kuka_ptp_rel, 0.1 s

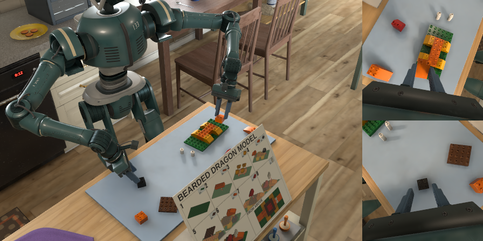R joints 65 55 -78 93 -88 62 -40, 501 -221 67, 13 42 -90, 95 -31 0, 47. L joints 69 66 -84 109 -90 57 -29, 449 236 84, 17 -39 -90, -92 -38 -1, 30. Torso joints 440. Base. Camera 1428 -639 1088, -65 44 -62, 59 81 -4

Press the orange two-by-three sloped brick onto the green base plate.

L: PTP_REL {A1 -0.78, A2 0.45, A3 -0.22, A4 0.51, A5 0.18, A6 -0.40, A7 -2.25}
L: GRIP(0.1)
